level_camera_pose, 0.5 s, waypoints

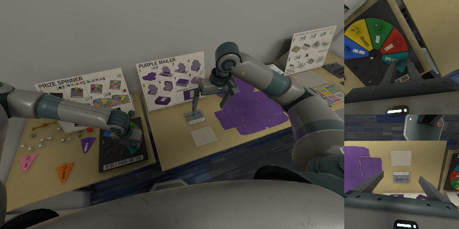R 171 498 371, 0 100 0, -99 0 -17, 128. L -204 681 249, 0 100 0, 99 0 -11, 34. Base. Camera 1517, 0 83 55, 100 0 0
R543624343500600500401500483128 L449670312500600500599500489034 B500500500

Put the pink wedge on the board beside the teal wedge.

L446662312500600500600500499034
